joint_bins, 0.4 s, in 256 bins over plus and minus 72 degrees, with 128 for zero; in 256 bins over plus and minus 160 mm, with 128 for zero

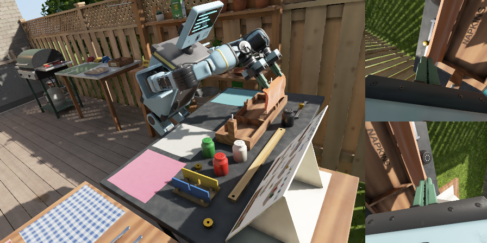R joints 138 22 -88 90 71 -85 -21, 645 -74 1003, 58 0 -82, 82 0 58, 2. L joints 137 25 -87 91 71 -85 -24, 647 102 1000, 57 1 -82, -82 0 -57, 2. Torso joints 311. Base. Camera 1027 -1084 1425, -61 64 -47, 77 61 -17

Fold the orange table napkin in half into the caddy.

125 124 127 115 126 133 120 0 125 123 127 115 126 133 121 2 128 128 128 128
